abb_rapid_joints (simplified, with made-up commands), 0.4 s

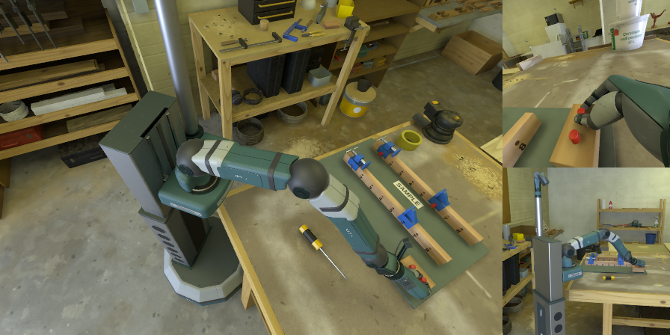R joints 4 66 72 -19 66, 856 -22 69, 62 50 -60, 63 -78 0, 4, tips 16 32 125, 16 59 126, 6 44 74. Torso joints 714. Base. Camera 346 -388 915, -16 56 -81, 94 34 5
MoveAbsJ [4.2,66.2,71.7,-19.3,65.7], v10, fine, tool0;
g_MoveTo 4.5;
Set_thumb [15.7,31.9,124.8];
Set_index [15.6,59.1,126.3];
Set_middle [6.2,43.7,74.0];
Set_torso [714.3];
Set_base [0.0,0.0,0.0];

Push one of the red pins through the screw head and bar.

MoveAbsJ [4.3,66.2,71.7,-19.2,65.7], v10, fine, tool0;
g_MoveTo 0.0;
Set_thumb [16.0,38.8,122.6];
Set_index [16.8,54.5,123.5];
Set_middle [6.2,43.9,69.3];
